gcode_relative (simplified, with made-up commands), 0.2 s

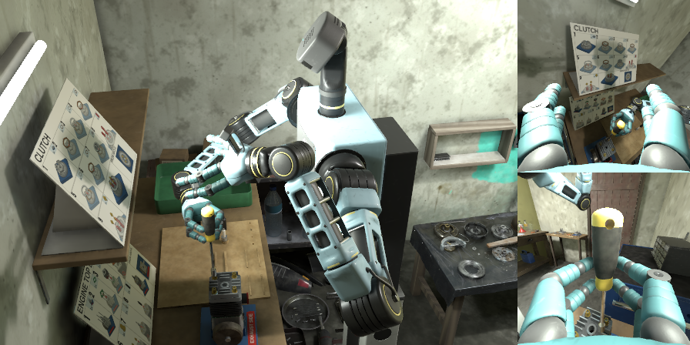R 382 40 384, -26 96 -6, 96 26 5, 23, tips 19 -18 129, 19 21 130, -19 18 131, -19 -18 131. L 385 203 694, 74 -59 -33, -54 -81 23, 112, tips 19 66 131, 19 -66 131, -19 -66 131, -19 66 131. Base. Camera 399 1167 1305, -11 -83 -55, -99 16 -3

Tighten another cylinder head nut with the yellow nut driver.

T1 G91 G1 X1.4 Y6.8 Z-4.6 A0.0 B0.3 C8.8 S8.7
T1 M100 (ring) 0.0 1.0 -0.8
T2 G91 G1 X0.2 Y0.7 Z-0.1
